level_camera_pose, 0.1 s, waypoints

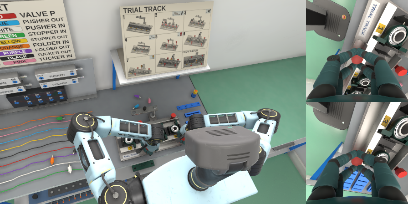R 326 1042 435, -1 100 6, -64 -6 76, 0, tips 19 -5 130, 19 5 130, -19 5 130, -19 -5 130. L 136 1044 373, -2 100 7, -63 -6 77, 0, tips 19 4 129, 19 -6 130, -19 -5 130, -19 5 130. Base. Camera 1107, 13 84 52, 99 -15 0
R582761359499600506436494576000t500500500i500500500m500500500r500500500 L534761343498600507437494577000t500500500i500500500m500500500r500500500 B500500500

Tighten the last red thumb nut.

R581760359498600507532494594000t500525484i500463470m500463470r500537469 L534761343498600506534495594000t500477485i500537470m500535471r500463470
